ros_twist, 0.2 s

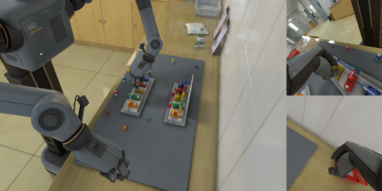R 611 -352 251, 1 1 -100, 100 3 1, 28, tips 17 24 123, 25 68 125, 6 69 124, -13 40 67. L 441 167 86, -1 -1 -100, 35 94 -1, 8, tips 17 -33 124, 24 -57 125, 6 -58 124, -14 -43 56. Base. Camera 786 -545 755, -29 66 -69, 92 40 0

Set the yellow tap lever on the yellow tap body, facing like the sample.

right_twist: {linear: {x: 0.000, y: 0.000, z: 0.000}, angular: {x: 0.00, y: 0.00, z: 0.00}}
right_gripper: {position: 0.028}
right_thumb: {thumb_x: 0.000, thumb_y: 0.000, thumb_z: 0.000}
right_index: {index_x: 0.000, index_y: 0.000, index_z: 0.000}
right_middle: {middle_x: 0.000, middle_y: 0.000, middle_z: 0.000}
right_ring: {ring_x: 0.000, ring_y: 0.000, ring_z: 0.000}
left_twist: {linear: {x: -0.008, y: -0.001, z: -0.001}, angular: {x: 0.00, y: -0.02, z: -1.69}}
left_gripper: {position: 0.000}
left_thumb: {thumb_x: -0.001, thumb_y: -0.014, thumb_z: -0.003}
left_index: {index_x: 0.000, index_y: 0.005, index_z: -0.001}
left_middle: {middle_x: 0.000, middle_y: 0.006, middle_z: -0.002}
left_ring: {ring_x: 0.000, ring_y: 0.000, ring_z: 0.000}
cmd_vel: {linear: {x: 0.000, y: 0.000}, angular: {z: 0.00}}
